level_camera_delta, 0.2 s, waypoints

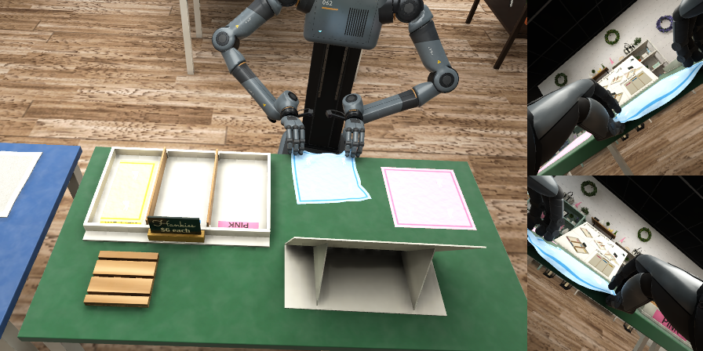R 162 1017 1039, 6 64 -77, 5 -77 -64, 10, tips 17 33 124, 25 61 125, 6 59 125, -14 60 121. L 339 1014 1033, -7 64 -77, 5 77 64, 17, tips 17 -30 124, 25 -63 124, 6 -62 124, -13 -57 122. Base. Camera 1825, 3 74 67, 100 -4 0

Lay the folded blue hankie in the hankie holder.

R500495502500500500490t500509499i499490499m500492499r500492500 L500495501500500500486t500492500i500506500m500508500r501508500 B500500500
